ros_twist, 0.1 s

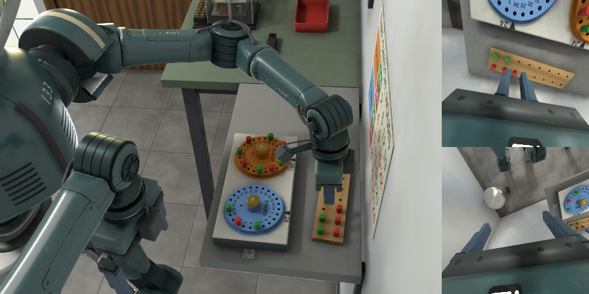R 344 -92 247, 0 0 -100, 0 100 0, 110. L 558 236 77, 5 1 -100, -19 98 0, 20. Base. Camera 653 -405 885, -31 62 -72, 93 36 -9

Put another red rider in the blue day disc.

right_twist: {linear: {x: 0.000, y: 0.000, z: 0.000}, angular: {x: 0.00, y: 0.00, z: 0.00}}
right_gripper: {position: 0.110}
left_twist: {linear: {x: 0.050, y: 0.021, z: -0.069}, angular: {x: 0.00, y: 0.00, z: 0.00}}
left_gripper: {position: 0.020}
cmd_vel: {linear: {x: 0.000, y: 0.000}, angular: {z: 0.00}}
